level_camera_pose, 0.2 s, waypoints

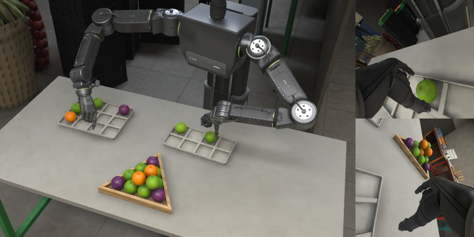R -365 1081 1276, -21 97 -11, 56 2 -83, 47, tips 13 -2 105, 12 80 105, 5 36 62, -9 34 56, -18 33 50. L 160 1117 1272, -1 100 0, 43 0 -90, 47, tips 13 1 105, 12 -80 105, 5 -37 62, -8 -33 55, -18 -33 50. Base. Camera 1191, 1 64 77, 100 -1 0
R409770569479597489556502417047t500500500i500500500m500500500r500500500l500500500 L540779568499600500543500410047t500500500i500500500m500500500r500500500l500500500 B500500500

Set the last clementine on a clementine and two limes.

R398773583475596487562506422048 Lt499501500
